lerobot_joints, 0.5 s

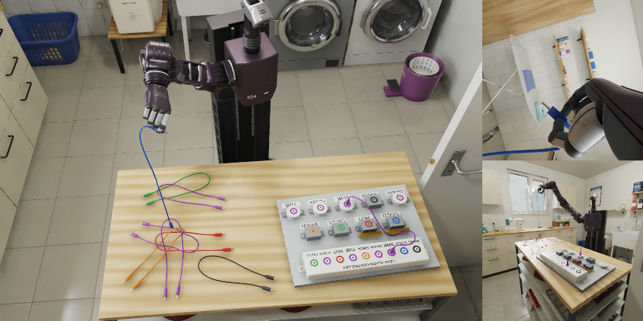R joints 151 44 -111 49 84 -73 -19, 528 -443 590, 37 -51 -78, 93 15 34, 0, tips 17 30 90, 15 48 91, 5 38 53, -9 36 47, -18 35 42. Torso joints 675. Base. Camera 1308 -461 1427, -58 18 -79, 33 94 -3
{"j1.pos": 151.2, "j2.pos": 44.3, "j3.pos": -110.8, "j4.pos": 48.7, "j5.pos": 84.5, "j6.pos": -73.5, "j7.pos": -18.7, "grip.pos": 0, "thumb_x.pos": 17.1, "thumb_y.pos": 29.8, "thumb_z.pos": 90.1, "index_x.pos": 15.4, "index_y.pos": 47.7, "index_z.pos": 91.2, "middle_x.pos": 5.4, "middle_y.pos": 37.7, "middle_z.pos": 52.7, "ring_x.pos": -8.5, "ring_y.pos": 36.0, "ring_z.pos": 47.2, "little_x.pos": -18.3, "little_y.pos": 34.9, "little_z.pos": 42.5, "t1.pos": 674.6, "forward.pos": 0.0, "left.pos": 0.0, "turn_left.pos": 0.0}

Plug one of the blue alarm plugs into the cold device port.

{"j1.pos": 150.8, "j2.pos": 36.5, "j3.pos": -109.0, "j4.pos": 35.3, "j5.pos": 83.7, "j6.pos": -70.5, "j7.pos": -27.1, "grip.pos": 0, "thumb_x.pos": 18.1, "thumb_y.pos": 45.3, "thumb_z.pos": 81.9, "index_x.pos": 18.9, "index_y.pos": 32.9, "index_z.pos": 81.1, "middle_x.pos": 5.4, "middle_y.pos": 37.3, "middle_z.pos": 53.1, "ring_x.pos": -9.0, "ring_y.pos": 35.5, "ring_z.pos": 47.1, "little_x.pos": -17.7, "little_y.pos": 34.2, "little_z.pos": 43.0, "t1.pos": 674.4, "forward.pos": 0.0, "left.pos": 0.2, "turn_left.pos": 0.0}
